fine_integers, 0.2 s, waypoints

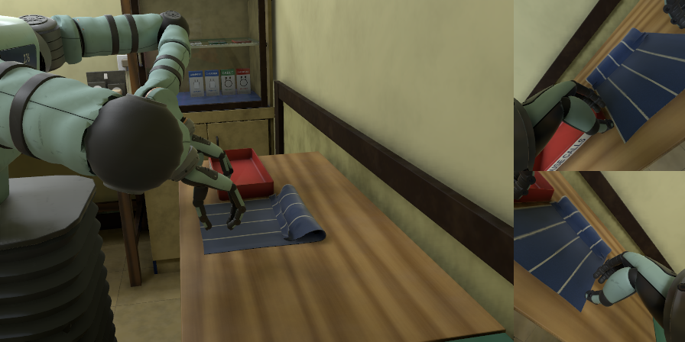R 423 -95 849, 2 0 -100, 100 0 2, 25, tips 13 21 104, 18 58 105, 3 58 105. L 423 94 849, 3 0 -100, -100 0 -3, 25, tips 13 -21 105, 18 -58 105, 3 -58 105. Base. Camera 389 -828 1191, 13 94 -32, 99 -15 -3
42274,-9512,84911,22107,22097,239,2507,1280,2057,10445,1771,5823,10521,329,5825,10516,42296,9360,84866,-22106,22044,-337,2500,1255,-2062,10462,1760,-5809,10525,334,-5835,10515,0,0,0

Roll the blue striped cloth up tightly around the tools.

40434,-9459,83456,22223,22213,41,2560,1268,2006,10457,1765,5797,10550,334,5786,10524,40495,9319,83515,-22234,22137,-228,2537,1252,-2073,10462,1754,-5881,10469,331,-5829,10519,-9,-2,-1
